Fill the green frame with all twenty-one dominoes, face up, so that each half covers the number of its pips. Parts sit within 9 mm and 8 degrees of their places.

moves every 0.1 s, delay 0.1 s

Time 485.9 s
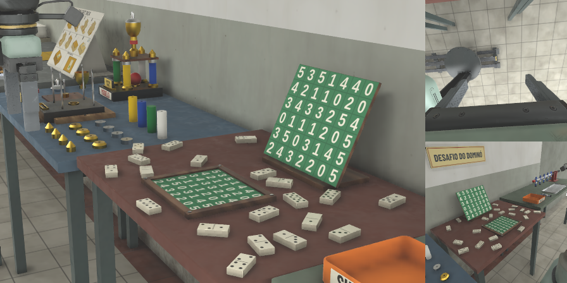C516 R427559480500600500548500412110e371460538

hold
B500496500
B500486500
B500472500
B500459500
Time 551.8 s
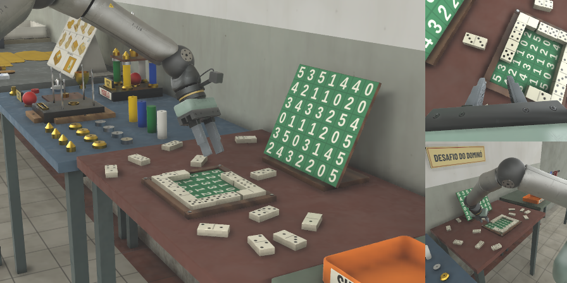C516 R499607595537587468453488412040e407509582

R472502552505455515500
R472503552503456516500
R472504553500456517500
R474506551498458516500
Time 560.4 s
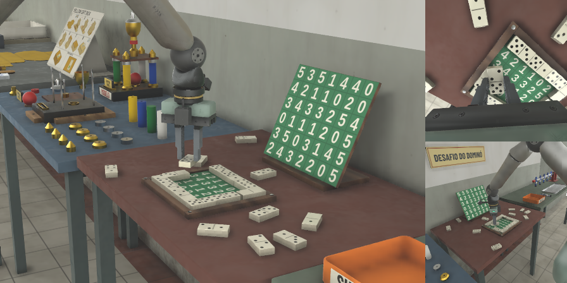C516 R489606576500600500592500462027e433486540

R540505457500537500500
R536505461500533499500
R528506469500527499500
R519506480500519500500
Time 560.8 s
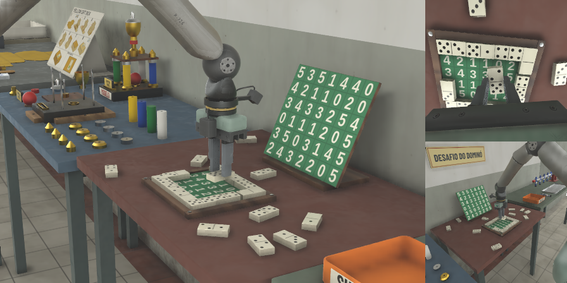C516 R505608558500600500559500419027e440490535

R510504490500509500500
hold
R500500500
R500500500499500500500
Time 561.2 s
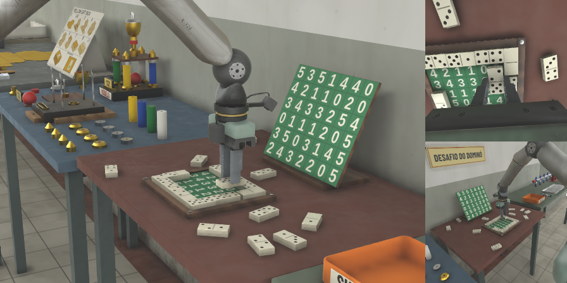C516 R509609554500600500549500413027e443492534

hold
R500500501500500500500
hold
hold
R499507500
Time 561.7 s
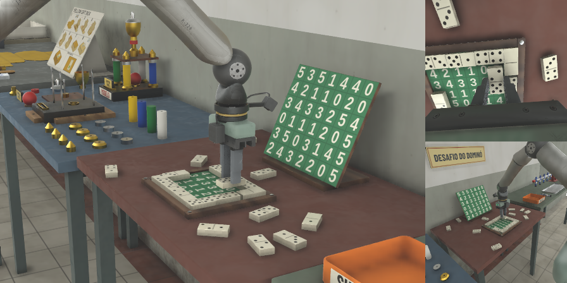C516 R509609554500600500548500412027e443492535

R500513499e504507505
R502511498
R504504498
hold
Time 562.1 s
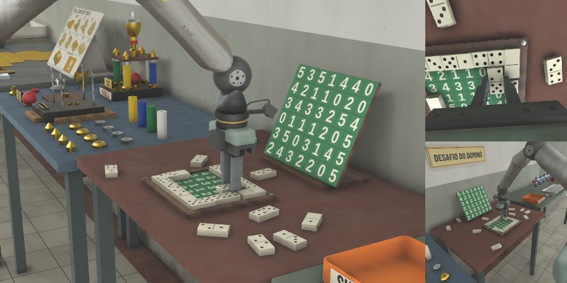C516 R509613554500600500549500413027e444494536

R501501499500500500510
R500500500500500500509
R500499500
R500492500
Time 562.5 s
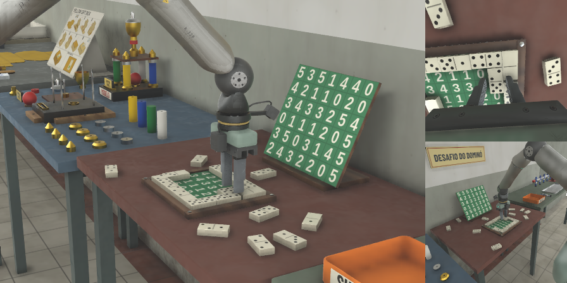C516 R510614553500600500548500413036e445495536

R502487499500499500504
R510490491500494500500
R521497480500489500500
R532498470500483500500
